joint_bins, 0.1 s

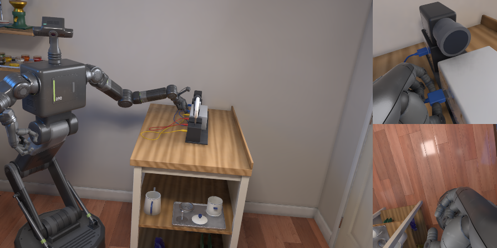R joints -15 58 40 133 88 -102 134, 304 -332 156, 37 79 -49, 0 -53 -85, 11, tips 17 29 107, 18 65 108, 6 44 74, -10 40 66, -22 39 60. L joints 0 52 32 80 6 -82 97, 316 789 47, 40 25 -88, 50 -87 -2, 8, tips 18 -31 106, 20 -62 108, 6 -45 63, -10 -43 56, -22 -41 51. Torso joints 327. Base. Camera 1529 -1121 812, -50 79 -35, 82 56 9

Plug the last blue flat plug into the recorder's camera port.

128 128 128 128 128 128 128 29 128 128 128 128 128 128 128 128 128 128 128 128 128 128 128 128 128 128 128 128 128 128 0 128 126 126 129 131 126 128 128 128 128 128 128 128 128 128 128 128 128 128
